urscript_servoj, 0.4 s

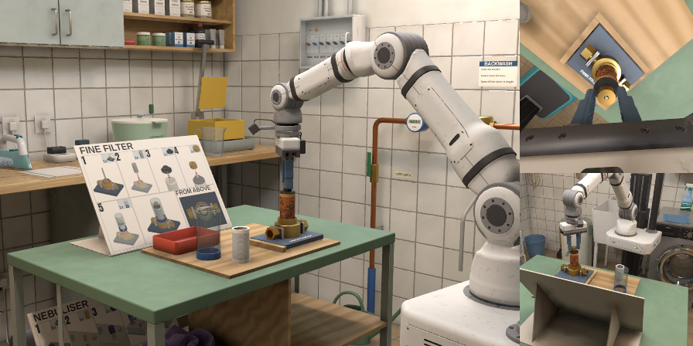R joints 0 39 72 0 70 -58, 700 0 165, 0 -1 -100, 86 -52 0, 32. Torso joints 445. Camera -574 1091 441, 78 -61 -15, -62 -79 0
servoj([-0.0034, 0.6777, 1.2503, -0.0087, 1.2170, -1.0197])
rq_move(181)
set_torso([0.445])

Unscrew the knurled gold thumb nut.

servoj([-0.0030, 0.6775, 1.2500, -0.0052, 1.2176, -0.0199])
